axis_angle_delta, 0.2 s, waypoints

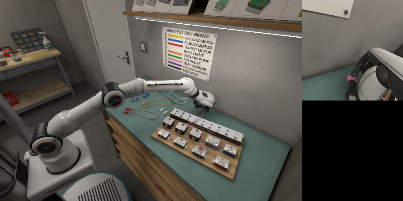R 955 -125 34, 17 18 -97, 80 -59 3, 1, tips 25 51 154, 26 82 156, 9 64 89, -14 60 79, -31 60 73. Base. Camera 265 -649 731, 38 70 -60, 85 -52 -7

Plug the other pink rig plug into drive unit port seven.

position: -1.0 -0.8 3.2; rotation: 0.86 -0.51 0.01 0.7; gripper: 0.0; thumb: 0.2 1.9 -0.9; index: 0.4 -1.9 -1.1; middle: 0.0 0.0 0.0; ring: 0.0 0.0 0.0; little: 0.1 -0.1 0.1
base: 0.0 0.0 0.0
